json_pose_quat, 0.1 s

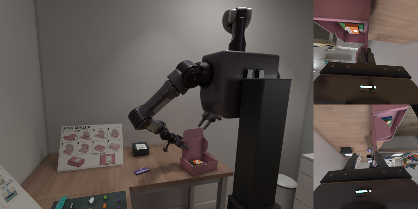R 471 -120 258, -6 65 -76, -100 -8 0, 55. L 407 40 136, 7 -82 -57, 100 9 0, 7. Base. Camera -559 564 602, 94 -29 -15, -29 -96 2
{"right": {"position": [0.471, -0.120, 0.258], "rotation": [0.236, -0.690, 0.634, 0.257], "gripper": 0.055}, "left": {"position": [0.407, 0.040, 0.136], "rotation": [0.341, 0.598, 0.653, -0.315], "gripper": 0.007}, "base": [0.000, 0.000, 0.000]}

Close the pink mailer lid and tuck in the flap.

{"right": {"position": [0.473, -0.073, 0.259], "rotation": [0.231, -0.692, 0.637, 0.251]}, "left": {"position": [0.407, 0.040, 0.135], "rotation": [0.340, 0.599, 0.653, -0.315], "gripper": 0.005}, "base": [0.000, 0.000, -0.001]}
